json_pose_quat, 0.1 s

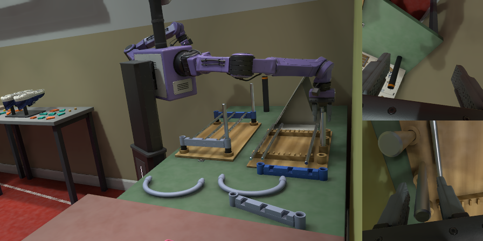R 395 -668 123, -1 0 -100, -50 86 0, 43. L 424 276 372, 32 -22 -92, 56 83 0, 94. Base. Camera -749 -1447 543, 49 83 -27, 84 -54 -12
{"right": {"position": [0.395, -0.668, 0.123], "rotation": [0.004, 0.261, -0.965, 0.000], "gripper": 0.043}, "left": {"position": [0.424, 0.276, 0.372], "rotation": [0.189, 0.290, 0.936, -0.058], "gripper": 0.094}, "base": [0.000, 0.000, 0.000]}

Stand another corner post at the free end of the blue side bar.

{"right": {"position": [0.394, -0.669, 0.100], "rotation": [0.003, 0.261, -0.965, 0.002]}, "left": {"position": [0.424, 0.276, 0.371]}}
